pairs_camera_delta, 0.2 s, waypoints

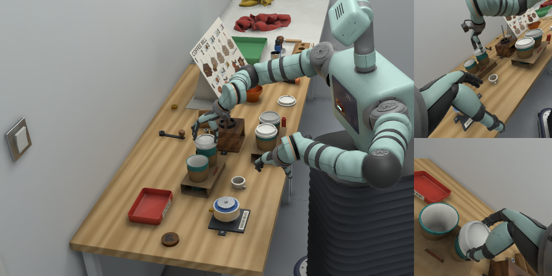R -3 2 1927, 2 90 44, -93 -15 34, 65, tips 13 5 105, 17 82 106, 3 82 105. L 210 103 1715, 24 62 74, 84 25 -48, 81, tips 12 11 103, 18 -89 104, 3 -90 105. Base. Camera 1182, -6 -84 -54

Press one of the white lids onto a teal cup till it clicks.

R: grip=-15 thumb thumb_x=+1 thumb_y=+13 thumb_z=+0 index index_x=-1 index_y=-6 index_z=+1 middle middle_x=+1 middle_y=-8 middle_z=+0 | L: rotation rx=-0.1 ry=+0.0 rz=+0.0 thumb thumb_x=+0 thumb_y=+0 thumb_z=+0 index index_x=+0 index_y=-1 index_z=+0 middle middle_x=+0 middle_y=-1 middle_z=+0 | base forward=+0 left=+0 turn_left=+0.0
